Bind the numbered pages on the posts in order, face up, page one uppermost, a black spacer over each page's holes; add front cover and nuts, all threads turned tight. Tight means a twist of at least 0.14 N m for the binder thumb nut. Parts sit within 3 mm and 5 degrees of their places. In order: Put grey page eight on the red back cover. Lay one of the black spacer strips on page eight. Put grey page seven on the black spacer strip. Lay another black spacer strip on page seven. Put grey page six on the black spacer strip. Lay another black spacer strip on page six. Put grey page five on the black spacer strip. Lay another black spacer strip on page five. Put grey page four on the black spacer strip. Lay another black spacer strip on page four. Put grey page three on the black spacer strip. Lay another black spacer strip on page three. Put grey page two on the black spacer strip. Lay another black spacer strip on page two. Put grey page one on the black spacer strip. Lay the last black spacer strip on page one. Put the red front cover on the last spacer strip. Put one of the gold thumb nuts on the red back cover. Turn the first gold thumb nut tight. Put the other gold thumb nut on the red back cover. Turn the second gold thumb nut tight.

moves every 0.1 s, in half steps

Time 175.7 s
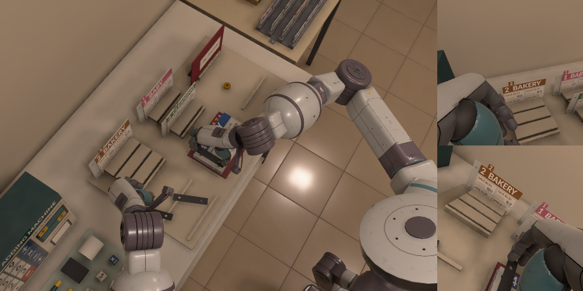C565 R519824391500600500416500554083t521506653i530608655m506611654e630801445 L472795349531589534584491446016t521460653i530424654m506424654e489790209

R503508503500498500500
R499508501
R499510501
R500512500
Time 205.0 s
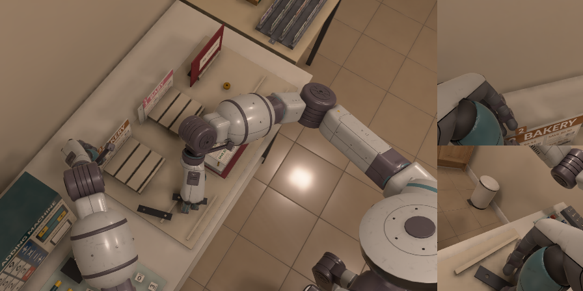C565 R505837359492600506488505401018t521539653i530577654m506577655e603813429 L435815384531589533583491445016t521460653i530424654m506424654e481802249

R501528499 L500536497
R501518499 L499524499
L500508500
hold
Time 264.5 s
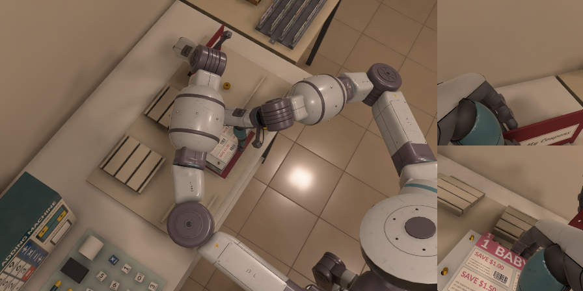C565 R532834411490599492417496556105t521494653i529620655m506620654e660812450 L510809470531589534584492446016t522461654i530424654m506424655e504785324

R499500501504498498500i500492501m500495501
R499498501506498497500
R499498499507500495500
R499500499507500495500
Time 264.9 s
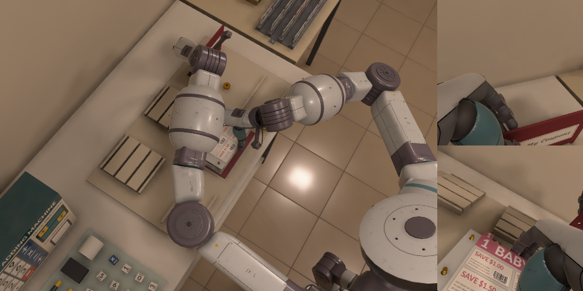C565 R532834411492600495417496556105t522494653i529620655m506620655e658811450 L510809470531589534584492446016t522461654i530424654m506424655e504785324

R499500499507500495500
R500500500506500497500
hold
R500498500501500499500
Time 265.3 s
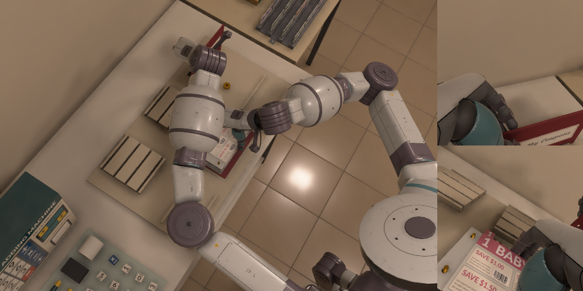C565 R532834411494600499417496555105t522494653i529620655m506620655e656810450 L510809470531589534584492446016t522461654i530424654m506424655e504785324

hold
R500500500
Re501492501
hold
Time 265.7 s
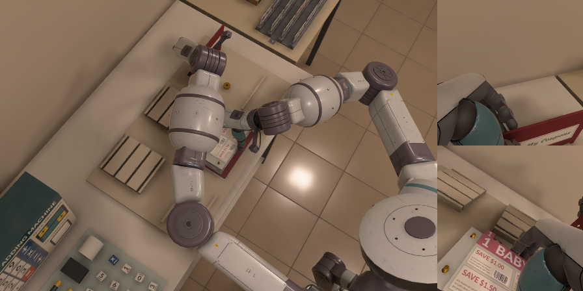C565 R532834411495600499417496555105t522494653i529620655m506620655e656810450 L510809470531589534584492446016t522461654i530424654m506424655e504785324

R501500501501500499500
R501502501503500497500
R499500501506500497500
R500500500506500497500t499513501i500491501
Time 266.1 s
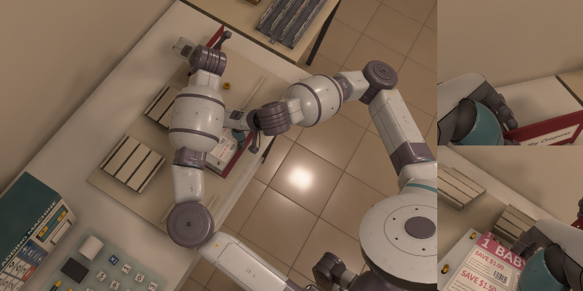C565 R532834411496600501417496555105t522494653i529620655m506620655e655809450 L510809470531589534584492446016t522461654i530424654m506424655e504785323

R500500500506502497500
hold
R500498500501500499500
hold
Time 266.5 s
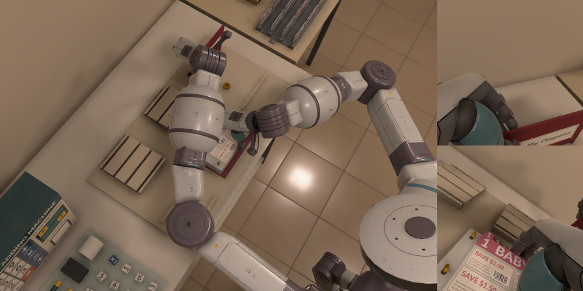C565 R532834411498600503417496555105t522494653i530620654m506620655e653808450 L510809470531589534584492446016t522461654i530424654m506424655e504785324

hold
Rt499509502i500494501m500497500 Lt500497500m500503500
Rt500503500i500498500m500499500 Lt500494500i500504501m500506500
Rt500499500i500501500m500501500 Lt500494500
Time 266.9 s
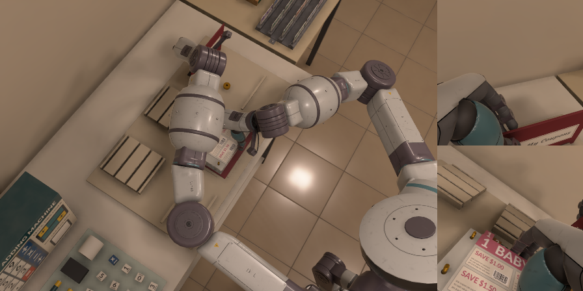C565 R532834411498600503417496555107t522493653i530620654m506621655e653808450 L510809470531589534584492446010t522457654i530426655m506428655e504785324

Lt499494500i500505500m500506500
Ri500501500m500501500 Lt499495499i500507499m500506499
Rt500499500m500501500 Lt500495499i500507499m500506499
Rt500498500i500503500m500503500 Lt500500499i500506500m500501499
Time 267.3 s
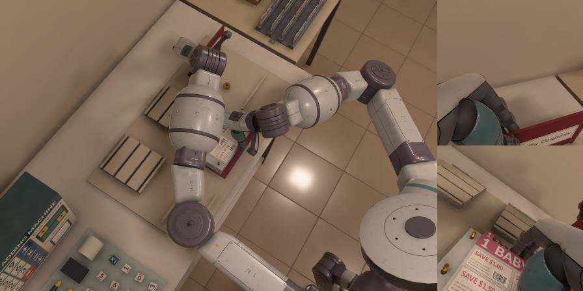C565 R532834411498600504417496555110t522491652i530622654m506622655e653808450 L510809470531589534583492446001t521454654i530433655m506432655e504785324

Rt500494499i500503501m500506500 Lt501491497i500504498m500504498
Rt500494499i500507499m500507500 Lt502481494i499508496m500506497
Ri500505499m500505500 Lt503474490i499512494m500508496
Rt500499500 Lt503476491
